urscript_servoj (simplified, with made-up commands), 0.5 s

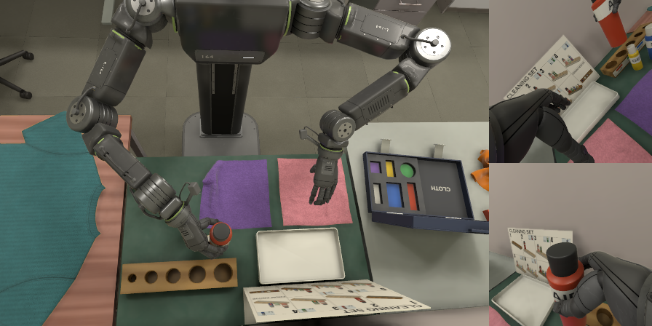R joints 57 34 -54 90 68 -47 52, 616 -36 1041, -6 71 -70, 99 11 2, 46, tips 14 10 105, 20 68 105, 6 69 105, -9 36 47, -18 35 43. L joints 102 71 -120 130 -141 52 -108, 475 237 991, 10 -1 -100, -99 14 -10, 81, tips 13 10 103, 18 -89 104, 3 -90 105, -11 -90 102, -24 -88 86. Torso joints 771. Base. Camera 718 -54 1814, -36 11 -93, 5 99 9
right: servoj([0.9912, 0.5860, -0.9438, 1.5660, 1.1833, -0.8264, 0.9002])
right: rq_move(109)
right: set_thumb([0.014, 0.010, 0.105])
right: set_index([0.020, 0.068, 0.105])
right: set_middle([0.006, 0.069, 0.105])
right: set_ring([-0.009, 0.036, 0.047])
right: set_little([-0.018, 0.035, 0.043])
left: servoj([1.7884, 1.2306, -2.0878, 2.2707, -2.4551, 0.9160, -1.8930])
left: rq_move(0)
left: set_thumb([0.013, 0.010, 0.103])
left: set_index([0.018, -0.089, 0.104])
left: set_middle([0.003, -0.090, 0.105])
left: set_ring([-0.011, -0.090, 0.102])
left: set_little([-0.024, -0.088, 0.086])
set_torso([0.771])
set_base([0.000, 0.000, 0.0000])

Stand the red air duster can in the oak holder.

right: servoj([1.0386, 0.3816, -0.9574, 1.1482, 1.2184, -0.7251, 0.7271])
right: rq_move(155)
right: set_thumb([0.017, 0.048, 0.093])
right: set_index([0.018, 0.046, 0.100])
right: set_middle([0.005, 0.049, 0.100])
right: set_little([-0.018, 0.034, 0.044])
left: servoj([1.7891, 1.2323, -2.0878, 2.2721, -2.4543, 0.9156, -1.8939])
